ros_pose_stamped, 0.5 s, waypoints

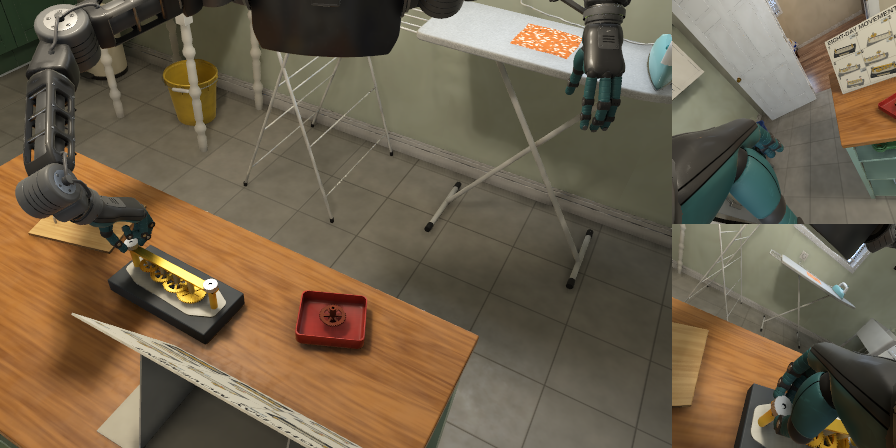R 503 -358 102, -1 0 -100, -69 73 1, 17, tips 11 31 123, 24 61 125, 7 64 125, -10 40 61. L 381 467 377, 0 0 -100, -100 0 0, 96, tips 15 12 123, 21 -106 124, 4 -106 125, -13 -107 122. Base. Camera 1291 45 906, -73 0 -68, -3 100 3
right_pose: {position: {x: 0.5030, y: -0.3580, z: 0.1017}, orientation: {x: 0.369, y: -0.929, z: -0.003, w: 0.004}}
right_gripper: {position: 0.0168}
right_thumb: {thumb_x: 0.0108, thumb_y: 0.0310, thumb_z: 0.1232}
right_index: {index_x: 0.0242, index_y: 0.0614, index_z: 0.1250}
right_middle: {middle_x: 0.0067, middle_y: 0.0642, middle_z: 0.1253}
right_ring: {ring_x: -0.0097, ring_y: 0.0404, ring_z: 0.0606}
left_pose: {position: {x: 0.3807, y: 0.4668, z: 0.3771}, orientation: {x: 0.707, y: -0.707, z: 0.000, w: 0.000}}
left_gripper: {position: 0.0960}
left_thumb: {thumb_x: 0.0150, thumb_y: 0.0120, thumb_z: 0.1231}
left_index: {index_x: 0.0211, index_y: -0.1056, index_z: 0.1242}
left_middle: {middle_x: 0.0040, middle_y: -0.1062, middle_z: 0.1253}
left_ring: {ring_x: -0.0126, ring_y: -0.1069, ring_z: 0.1215}
base: {forward: 0.0000, left: 0.0000, turn_left: 0.000}

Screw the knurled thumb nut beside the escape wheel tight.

right_pose: {position: {x: 0.5045, y: -0.3574, z: 0.1023}, orientation: {x: 0.367, y: -0.930, z: -0.003, w: 0.002}}
right_gripper: {position: 0.0163}
right_thumb: {thumb_x: 0.0107, thumb_y: 0.0299, thumb_z: 0.1233}
right_index: {index_x: 0.0244, index_y: 0.0622, index_z: 0.1251}
right_middle: {middle_x: 0.0065, middle_y: 0.0650, middle_z: 0.1257}
right_ring: {ring_x: -0.0097, ring_y: 0.0407, ring_z: 0.0602}
left_pose: {position: {x: 0.3814, y: 0.4671, z: 0.3774}, orientation: {x: 0.707, y: -0.707, z: 0.000, w: 0.000}}
base: {forward: -0.0001, left: -0.0002, turn_left: 0.000}
